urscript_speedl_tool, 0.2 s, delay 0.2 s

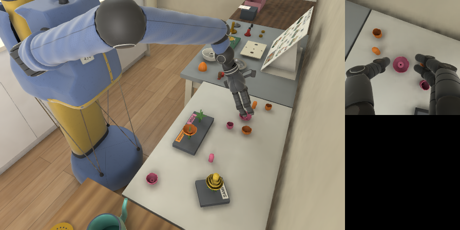R 338 677 738, 50 84 -24, -27 -11 -96, 63, tips 0 -43 177, 15 41 178, -15 42 178. Base. Camera 749, 0 70 71, 100 0 0

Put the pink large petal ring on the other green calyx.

speedl(in_tool([0.000, 0.000, 0.000, 0.00, 0.00, 0.00]), a=5)
rq_move(150)
set_thumb([0.000, 0.000, 0.000])
set_index([0.000, 0.000, 0.000])
set_middle([0.000, 0.000, 0.000])
set_base([0.000, 0.000, 0.00])
